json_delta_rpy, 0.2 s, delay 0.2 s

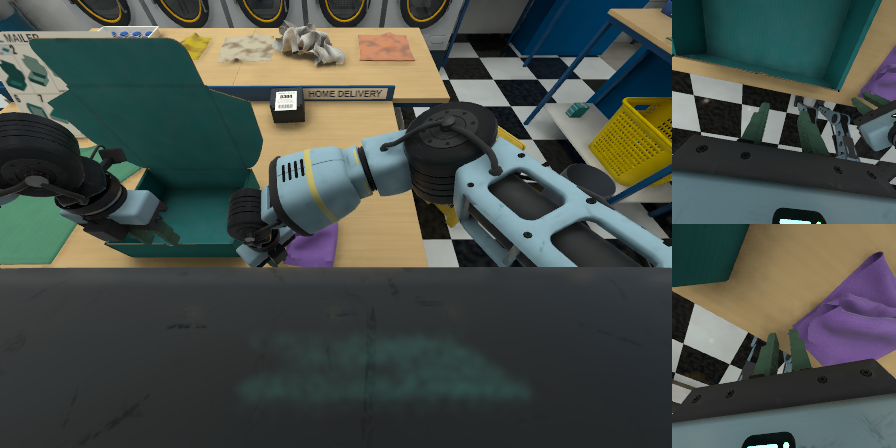R 333 145 30, 0 1 -100, 73 -68 0, 17. L 325 341 170, 0 1 -100, -2 -100 -1, 41. Base. Head 0 60. Camera 132 0 560, 50 0 -87, 0 -100 0

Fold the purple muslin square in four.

{"right": {"position": {"x": 0.5, "y": -0.7, "z": 7.5}, "rotation": {"roll": 0.0, "pitch": -0.1, "yaw": 4.3}, "grip": 0.18}}
